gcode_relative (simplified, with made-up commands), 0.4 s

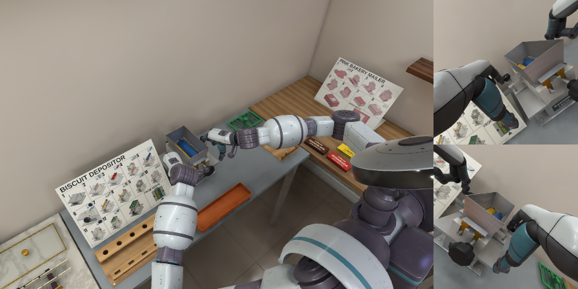R 734 -72 1010, 29 5 -96, 94 16 29, 71, tips 21 -6 153, 22 116 156, 8 55 93. L 741 148 1009, 29 -5 -96, -94 17 -29, 72, tips 21 6 153, 21 -119 155, 9 -54 93. Base. Camera 28 563 2052, 50 -47 -73, -66 -75 4

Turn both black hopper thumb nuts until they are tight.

T1 G91 G1 X12.4 Y-25.0 Z-0.6 A0.0 B0.0 C0.0 S75.5
T1 M100 (index) 0.6 3.6 -1.4
T2 G91 G1 X3.2 Y-28.0 Z-0.5 A0.0 B0.0 C0.0 S74.4
T2 M100 (index) -0.7 -3.3 -0.2
M100 (base) 0.4 0.4 0.1
